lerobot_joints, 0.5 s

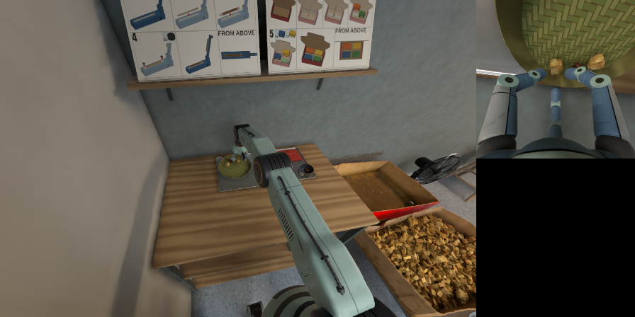R joints -5 74 31 0 51 -66, 777 76 53, 32 4 -95, 30 94 14, 36, tips 0 -26 146, 22 13 147, -22 13 147. Torso joints 311. Base. Camera 50 196 747, 71 -12 -70, -17 -99 0
{"j1.pos": -5.4, "j2.pos": 73.9, "j3.pos": 31.0, "j4.pos": 0.1, "j5.pos": 51.4, "j6.pos": -65.8, "grip.pos": 25, "thumb_x.pos": 0.0, "thumb_y.pos": -25.8, "thumb_z.pos": 146.5, "index_x.pos": 22.4, "index_y.pos": 12.8, "index_z.pos": 146.9, "middle_x.pos": -22.4, "middle_y.pos": 12.9, "middle_z.pos": 146.8, "t1.pos": 311.1, "forward.pos": 0.0, "left.pos": 0.0, "turn_left.pos": 0.0}

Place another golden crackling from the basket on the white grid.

{"j1.pos": -5.4, "j2.pos": 76.7, "j3.pos": 29.6, "j4.pos": 0.1, "j5.pos": 49.6, "j6.pos": -66.3, "grip.pos": 19, "thumb_x.pos": 0.0, "thumb_y.pos": -23.8, "thumb_z.pos": 146.0, "index_x.pos": 19.4, "index_y.pos": 11.3, "index_z.pos": 145.9, "middle_x.pos": -19.4, "middle_y.pos": 11.4, "middle_z.pos": 145.8, "t1.pos": 311.1, "forward.pos": 0.0, "left.pos": -0.2, "turn_left.pos": 0.0}
